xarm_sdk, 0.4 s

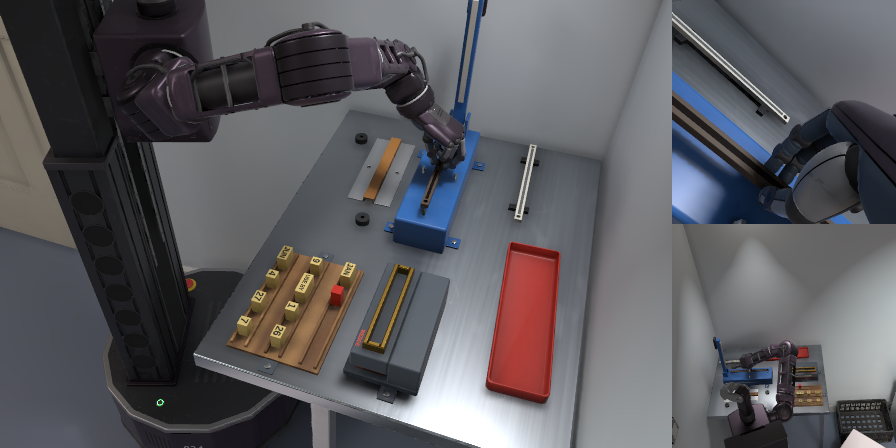R 530 -106 95, 0 0 -100, 94 -34 0, 9, tips 13 28 104, 20 49 105, 5 50 105, -8 34 48, -18 34 44. Base. Camera 350 -996 778, 0 73 -68, 100 1 0
arm.set_servo_cartesian([530.1, -106.2, 95.3, 179.9, 0.0, 70.4])
arm.set_gripper_position(93)
arm.move_thumb(13.0, 28.1, 104.0)
arm.move_index(20.1, 49.4, 105.3)
arm.move_middle(5.3, 49.6, 105.2)
arm.move_ring(-8.1, 34.4, 47.9)
arm.move_little(-17.9, 33.8, 43.8)
base.move(0.0, 0.0, 0.0)

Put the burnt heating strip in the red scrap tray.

arm.set_servo_cartesian([546.9, -163.4, 116.4, 169.7, -2.4, 71.3])
arm.set_gripper_position(0)
arm.move_thumb(14.0, 37.3, 100.9)
arm.move_index(18.5, 43.8, 103.2)
arm.move_middle(4.9, 44.9, 102.9)
arm.move_ring(-8.2, 34.5, 47.6)
arm.move_little(-17.7, 33.8, 43.8)
